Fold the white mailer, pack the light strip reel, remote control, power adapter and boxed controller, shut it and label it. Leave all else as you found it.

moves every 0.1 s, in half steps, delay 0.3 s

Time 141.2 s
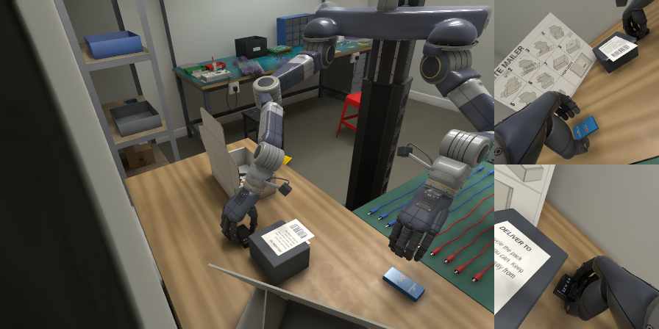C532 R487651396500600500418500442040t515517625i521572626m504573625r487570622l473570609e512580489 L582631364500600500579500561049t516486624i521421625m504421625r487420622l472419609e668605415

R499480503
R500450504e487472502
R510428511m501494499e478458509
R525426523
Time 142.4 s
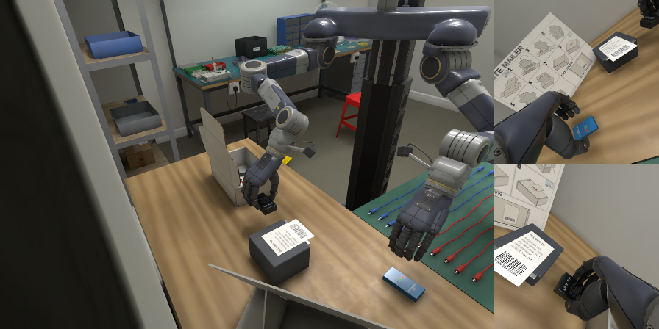C532 R506632410499600499417499445037t516520624i521572626m504572625r487571622l473568609e501568499 L582631364500600500579500561049t516486624i521421625m504421625r487420622l472419609e668604415

R477488595501506497500
R448492587501506497500e469490585
R433496579502504499500e473484592
R425498574500504500500t499520495e479488596
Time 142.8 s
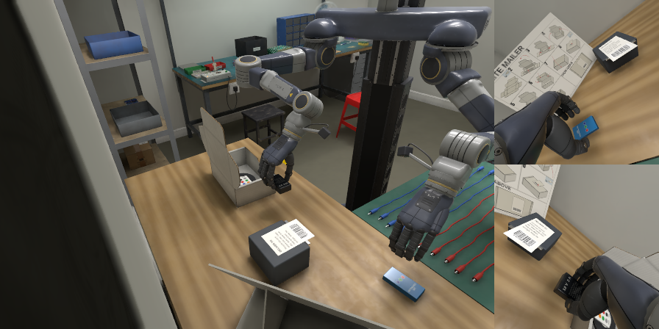C532 R515628429499600500414499449037t516520624i521572625m504572625r487571622l473568609e496565509 L582631364500600500579500561049t516486624i521421625m504421625r487420622l472419609e668605414

R423500573500504500500e488496596
R422498571502504499500e494492593
R441498555502504499500
R473498527
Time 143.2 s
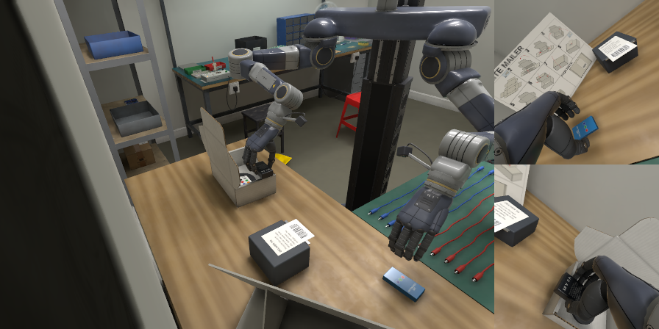C532 R502627446500600499412500452037t516520624i521572625m504572625r487571622l473568609e490563529 L582631364500600500579500561049t516486624i521421625m504421625r487420622l472419609e668605414

R496498505
hold
hold
hold
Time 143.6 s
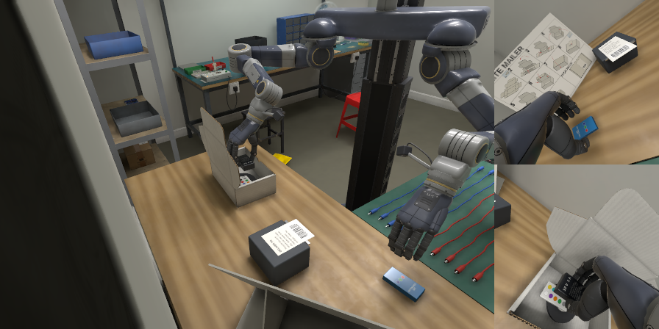C532 R489627458501600500411501454037t515520624i521572625m504572625r487571622l473568609e489562544 L582631364500600500579500561049t516486624i521421625m504421625r487420622l472419609e668605414

R501528502498500501500
R501558502
R501568502e502534490
R501562502
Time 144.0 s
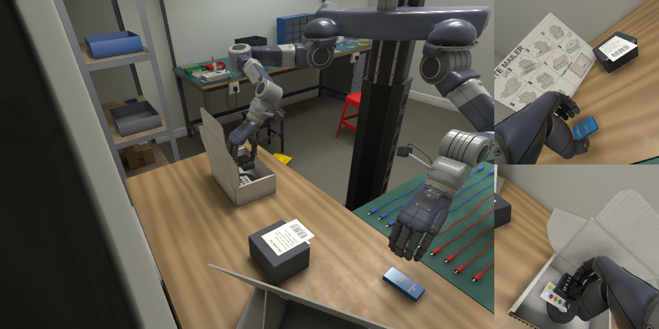C532 R489627457500600500411501454037t515520624i521572625m504572625r487571622l473568609e489562544 L582631364500600500579500561049t516486624i521421625m504421625r487420622l472419609e668605414

R501550502
R501536502
R501518502
hold
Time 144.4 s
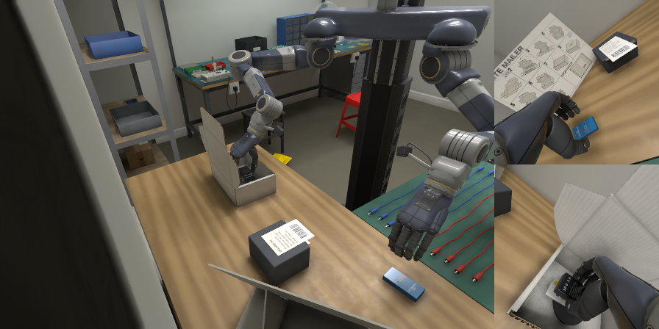C532 R489641457500600500411500454037t515520624i521572625m504572625r487571622l473568609e490570543 L582631364500600500579500561049t516486624i521421625m504421625r487420622l472419609e668605414

hold
hold
hold
hold
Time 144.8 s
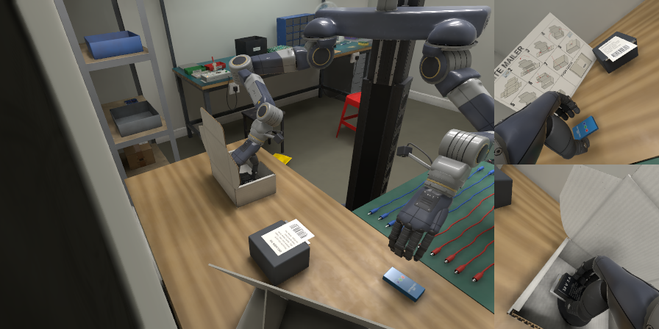C532 R489646457500600500411500454037t515520624i521572625m504572625r487571622l473568609e490573543 L582631364500600500579500561049t516486624i521421625m504421625r487420622l472419609e668605415

R502500499
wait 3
Rt500510498i500494499m500497499r500498499 L499518485t499504500i500495500m500495500r500496500l500496500
R501496502t500501500i500499500m500499500r500499500 L497538468
R501480502t500499500i500502500m500502500r500502500l500502500 L496546462l500497500
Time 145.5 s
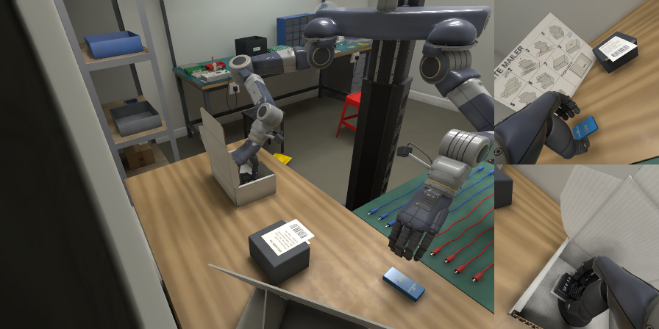C532 R489646457500600500411500454037t515520624i521572625m504572625r487571622l473568609e490573542 L582631364500600500579500561049t516486624i521421625m504421625r487420622l472419609e668605415

R501456502t500498500i500503500m500503500r500503500l500503500e496472502 L497542463
R502428504t500497500i500504500m500504500r500505500l500505500e496458505 L500524478500498500500
R501408506500498500500t500495500i500505500m500506500r500507500l500510500e497446511
R497414524500488500500t500497500l500510500e500450540
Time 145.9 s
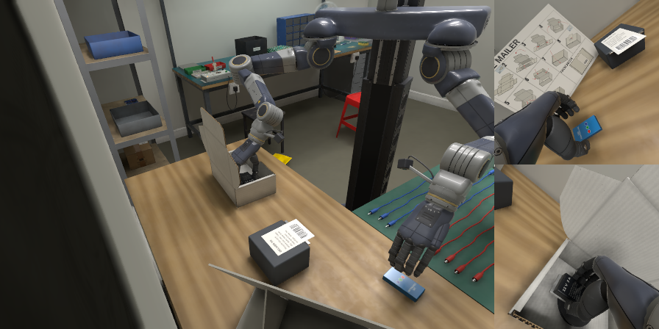C532 R489644457500600500411500454040t515518624i521573626m504573625r487572622l473569609e490573543 L581638358500600500579500561057t515489624i521417625m504417625r487417622l472414609e666606414

R493434544499476498500e510458573 L502498504
R490462559499470498500e518472592
R488484565499466498500e527486601
R486494565498464496500e535490599
